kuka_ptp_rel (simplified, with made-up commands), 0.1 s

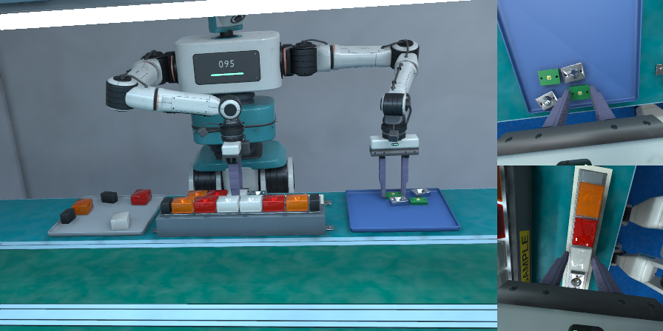R joints 88 10 -101 105 -95 79 9, 349 21 37, 0 0 -100, -100 6 0, 53. L joints 89 90 -106 109 84 -74 18, 347 470 19, 0 0 -100, -5 -100 0, 45. Torso joints 295. Base. Camera 1877 176 659, -94 -7 -33, -5 100 -7

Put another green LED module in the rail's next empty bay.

R: PTP_REL {A1 0.46, A2 0.10, A3 0.43, A4 0.27, A5 0.51, A6 0.39, A7 0.06}
R: GRIP(60.2)
L: PTP_REL {A1 0.37, A2 0.29, A3 0.56, A4 0.34, A5 0.23, A6 -0.89, A7 -0.04}
L: GRIP(35.2)
